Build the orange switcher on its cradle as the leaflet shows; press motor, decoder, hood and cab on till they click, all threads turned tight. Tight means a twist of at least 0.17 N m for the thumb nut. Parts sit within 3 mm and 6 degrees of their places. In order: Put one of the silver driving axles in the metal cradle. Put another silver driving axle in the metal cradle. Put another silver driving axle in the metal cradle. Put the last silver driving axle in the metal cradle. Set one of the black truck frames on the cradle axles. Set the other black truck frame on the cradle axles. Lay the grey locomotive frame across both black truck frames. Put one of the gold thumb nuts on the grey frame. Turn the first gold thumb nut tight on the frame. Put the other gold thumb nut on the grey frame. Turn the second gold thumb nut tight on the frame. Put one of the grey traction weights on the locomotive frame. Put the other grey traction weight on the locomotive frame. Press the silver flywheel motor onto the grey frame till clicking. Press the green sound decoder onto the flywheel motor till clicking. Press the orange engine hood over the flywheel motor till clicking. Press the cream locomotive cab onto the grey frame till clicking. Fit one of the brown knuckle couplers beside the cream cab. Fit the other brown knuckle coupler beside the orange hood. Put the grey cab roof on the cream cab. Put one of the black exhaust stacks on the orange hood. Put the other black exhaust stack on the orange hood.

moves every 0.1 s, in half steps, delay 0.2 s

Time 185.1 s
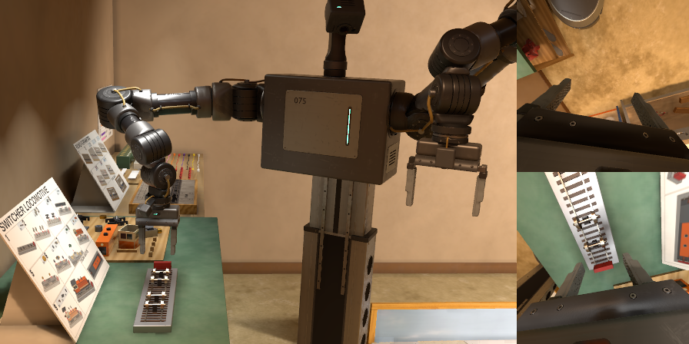C512 R443633595500600500400500500070e406540636 L596569497500600500589500454110e647474525

R449502605500532500500
R449502605500532500500
R449502603500532500500
R447500603500532500500
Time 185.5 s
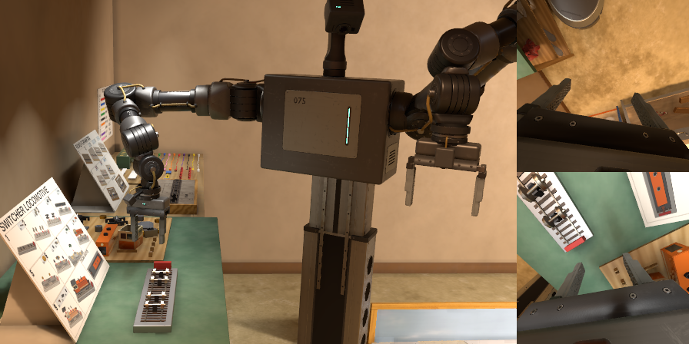C512 R432633616500600500403500523070e406539664 L596569497500600500589500454110e647474525

R447500603500534500500
R449502603500534502500
R449502603502532501500e555492600
R449502603502532500500e557498591
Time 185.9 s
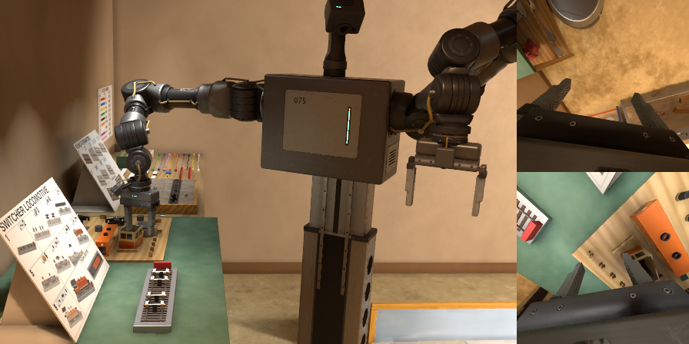C512 R422633637501600499410501544070e413537690 L596569497500600500589500454110e647474525

R449502603500532500500
R447502605500534500500
R447500605500532502500
R447500603500532502500e542496547
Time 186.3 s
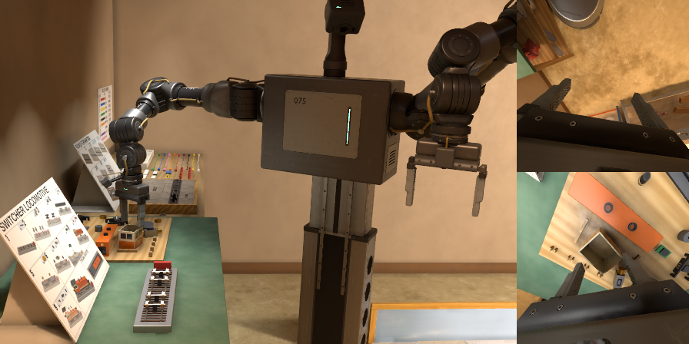C512 R411634658501600500423500564070e425536709 L596569497500600500589500454110e647474525

R449502603500530500500e539500540
R447502603500528500500e532498529
R449502603500526502500e524494523
R450502599502522501500e512498514
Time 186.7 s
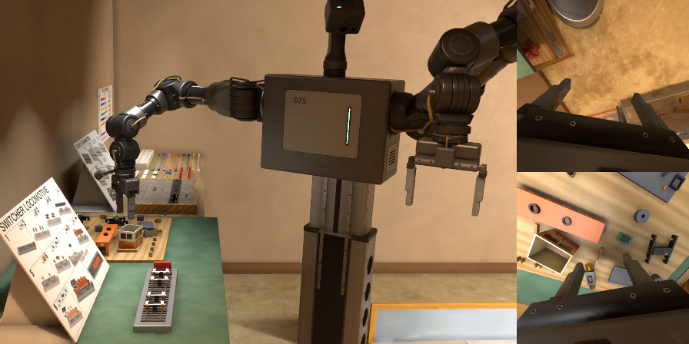C512 R401634679500600500439501579070e434534719 L596569497500600500589500454110e647474525

R456508589502518500500
R462514573500514500500
R473520552500510502500
R483522531500506502500
